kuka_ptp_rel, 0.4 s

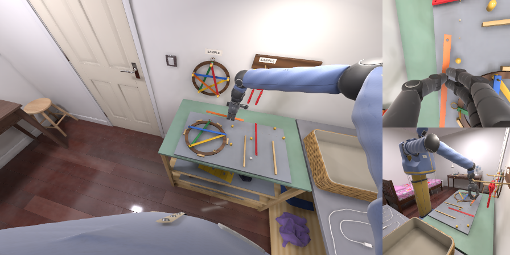R joints 88 18 -116 79 -59 -9 -23, 912 -72 107, 23 -3 -97, -97 9 -23, 0, tips 0 -9 176, 15 8 178, -15 8 178. Torso joints 878. Base. Camera 132 14 887, 60 17 -78, 27 -96 0

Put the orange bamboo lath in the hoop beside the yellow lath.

PTP_REL {A1 -0.35, A2 -1.82, A3 1.22, A4 9.92, A5 -5.93, A6 -7.67, A7 21.65}
SET_thumb({thumb_x 0.0, thumb_y 2.9, thumb_z -1.9})
SET_index({index_x 0.0, index_y -2.3, index_z -1.6})
SET_middle({middle_x 0.0, middle_y -2.3, middle_z -1.6})
SET_base({forward 0.0, left 0.1, turn_left 0.00})
